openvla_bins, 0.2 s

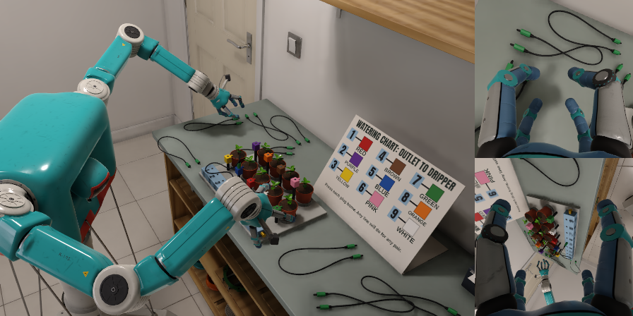R 63 140 1088, 29 27 92, -94 -8 33, 126, tips 0 -73 123, 72 0 123, 0 72 123, -72 0 123. L -7 -195 1802, 66 43 61, 74 -48 -47, 52, tips 0 33 123, 33 0 123, 0 -33 123, -32 0 123. Base. Camera 1003, 0 -81 -59

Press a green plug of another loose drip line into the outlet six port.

128 128 128 128 128 128 255 128 128 128 128 128 128 128 128 128 128 128 128 130 132 154 161 149 161 105 128 128 128 128 128 128 128 128 128 128 128 128 128 128 128
